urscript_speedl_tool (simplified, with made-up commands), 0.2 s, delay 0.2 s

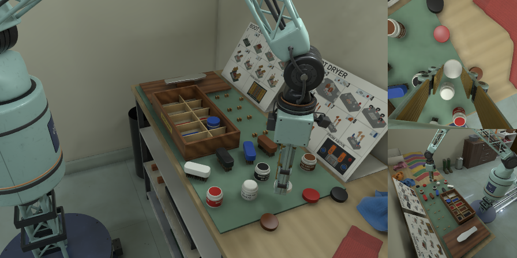R 249 627 669, 1 100 0, -26 0 -97, 48. Base. Camera 1525, 0 56 83, 100 0 0

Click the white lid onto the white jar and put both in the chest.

speedl(in_tool([-0.105, -0.008, -0.009, 0.00, 0.00, 0.00]), a=5)
rq_move(199)
set_base([0.000, 0.000, 0.00])
